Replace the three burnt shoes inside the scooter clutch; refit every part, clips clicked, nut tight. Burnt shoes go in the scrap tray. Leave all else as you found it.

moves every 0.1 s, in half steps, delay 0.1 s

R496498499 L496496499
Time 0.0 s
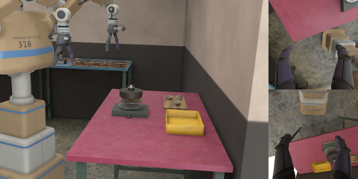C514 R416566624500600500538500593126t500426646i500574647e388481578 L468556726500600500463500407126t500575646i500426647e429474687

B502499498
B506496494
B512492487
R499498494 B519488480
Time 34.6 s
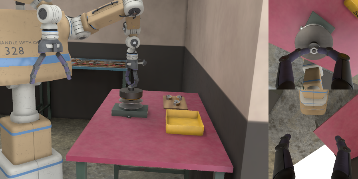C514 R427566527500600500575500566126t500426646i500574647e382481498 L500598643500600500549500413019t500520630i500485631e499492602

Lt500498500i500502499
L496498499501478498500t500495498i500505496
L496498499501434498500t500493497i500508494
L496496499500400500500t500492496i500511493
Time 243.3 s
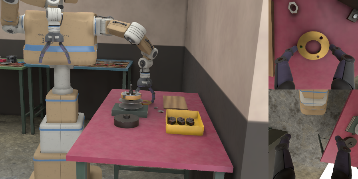C514 R400566638500600500599500510126t500426646i500574647e347481640 L520631688500600500405500469093t500557646i500447647e503527650

Lt500499500i500501500
Lt500493500i500506500
Lt500490500i500509500
Lt500492500i500510500
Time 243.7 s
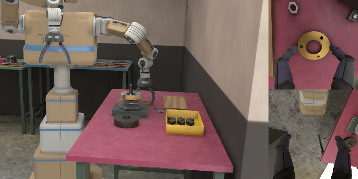C514 R400566638500600500599500510126t500426646i500574647e347481640 L520631688500600500405500469090t500554646i500448647e503527650

Li500510500
hold
hold
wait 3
L499482502
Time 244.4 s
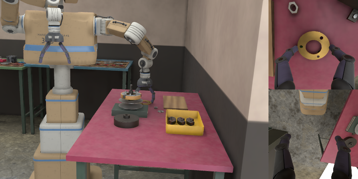C514 R400566638500600500599500510126t500426646i500574647e347481640 L520631688500600500405500469089t500554646i500448647e503527650

L499466502
L497444497e497450495
L492426491500498500500e485434493
L484404472500494500500e456416482
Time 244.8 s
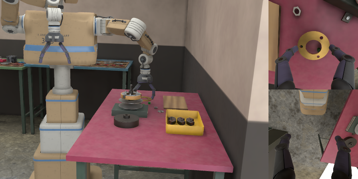C514 R400566638500600500599500510126t500426646i500574647e347482640 L520621687500600500405500468089t500554646i500448647e502518649

L475390448500492500500e420400471
L466394428500488500500e394402472
L459404415502484501500e376414478
L455420404502482501500e370432489
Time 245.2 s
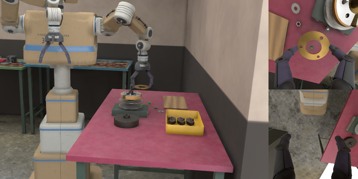C514 R400566637500600500599500510126t500426646i500574647e347482640 L513600673500600500408500460089t500554646i500448647e482498644

L453430394500482500500
L451448390500482500500
L452466391500482500500
L464496418499484502500
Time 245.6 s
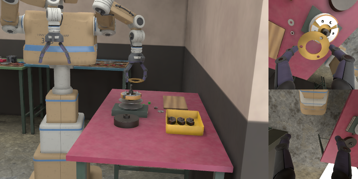C514 R400566637500600500599500510126t500426646i500574647e347481640 L503589648501600501415501448089t500554646i500448647e457491644

L475522451497490500500
L487540479
L494546495
L499544502
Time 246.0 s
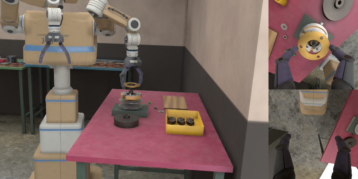C514 R400566638500600500599500510126t500426646i500574647e347481640 L501597643500600500416500445089t500554646i500448647e455497641

L499538502
L497522503
hold
hold
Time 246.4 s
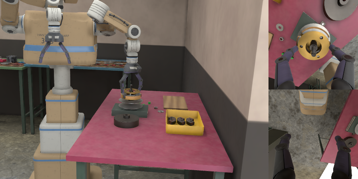C514 R400566637500600500599500510126t500426646i500574647e347481640 L501602643500600500416500445089t500554646i500448647e456501640

hold
L499498502496498499500
L497498503494496498500
L497502503e503498500
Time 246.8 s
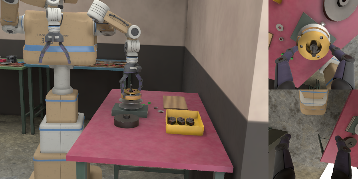C514 R400566637500600500599500510126t500426646i500574647e347481640 L501603643501600497417500444089t500554646i500448647e456501640

L496504502498498499500
L497504500
hold
hold
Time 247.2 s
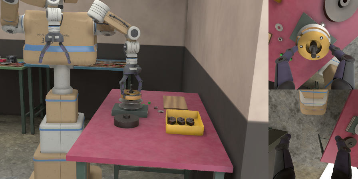C514 R400566638500600500599500510126t500426646i500574647e347481640 L501604643502600497418500443090t500554646i500448647e456502640

hold
Lt500497500i500505500
Lt500499500i500500501
Lt500502500i500498500
L497496503t500504500i500496500
Lt500506500i500494500
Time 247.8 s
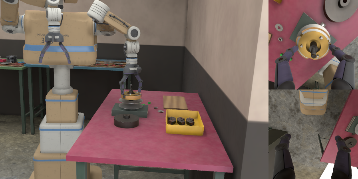C514 R400566638500600500599500510126t500426646i500574647e347481640 L501604643502600497418500443094t500556646i500447647e456501640

Lt500504500
Lt500501500
hold
hold
Li500499499
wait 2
L499484502
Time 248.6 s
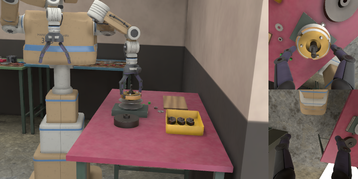C514 R400566638500600500599500510126t500426646i500574647e347481640 L501604643502600497418500443102t500559646i500441646e456501640

L499470502t500493500i500506500
L497460503t500487500i500513500
L498458506i500513500
L502464523500496500500i500513496
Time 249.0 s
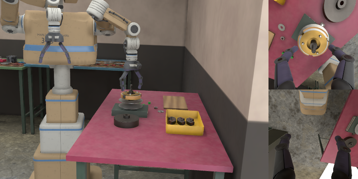C514 R400566638500600500599500510126t500426646i500574647e347481640 L501597643502600497418500443081t500548646i500452646e455497641

L508472540502492501500t500497500i500512489
L513480563502486501500t500496499i500513485
L516490578502484501500t500494495i500511489
L518498585502482501500t500492491i500511494e556492504
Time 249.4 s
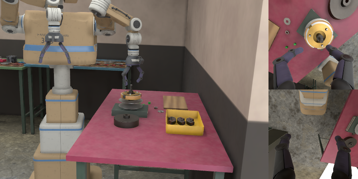C514 R400566638500600500599500510126t500426646i500574647e347481640 L503593655501600497423499436058t500543644i500468632e460493643

L518506585502482501500t500490487i500510498e566498505
L517516586502482501500t500489489i500506499e576510502
L517522584503484500500t500492494i500504500e579518505
L516530578503484500500t500494498
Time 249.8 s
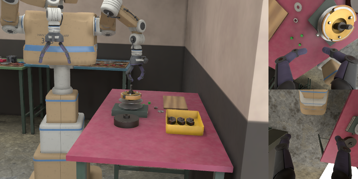C514 R400566638500600500599500510126t500426646i500574647e347481640 L508597672501600498431499427037t500530631i500477631e476494644

L516540575503484500500t500495499
L515550570502486501500t500495500
L512558561502488501500t500495500
L508566550500490500500t500497500
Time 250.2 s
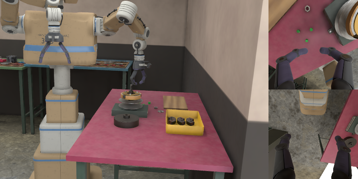C514 R400566638500600500599500510126t500426646i500574647e347482640 L511608686499600500439499420029t500524630i500478631e496505648

L507570539501492498500
L504570529501494498500
L502566520500496500500
L498554512
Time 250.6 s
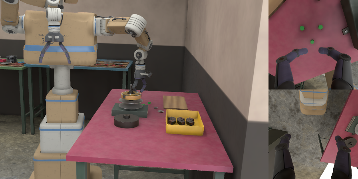C514 R400566637500600500599500510126t500426646i500574647e347482640 L513623693500600500443500418028t500522630i500478631e504521651

L498542506
L497520503
hold
hold
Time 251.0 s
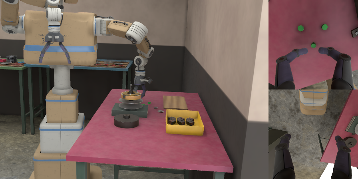C514 R400566637500600500599500510126t500426646i500574647e347482640 L512629693499600500443500418028t500522630i500478631e505526651

hold
L499508502
L502520501
L502524501
L499520502
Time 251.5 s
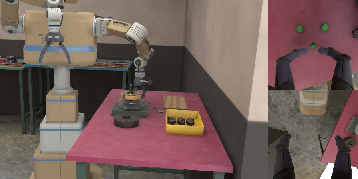C514 R400566638500600500599500510126t500426646i500574647e347482640 L513632693499600500443500418028t500522630i500478631e505530651

L497512503
hold
hold
Lt500496500i500505500
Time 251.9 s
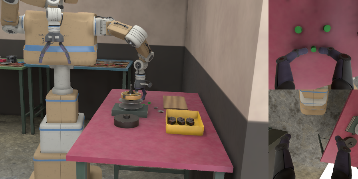C514 R400566638500600500599500510126t500426646i500574647e347482640 L513634693499600500443500418027t500522630i500478631e505531651

hold
Li500505500
Lt500497500i500505500
Li500505500
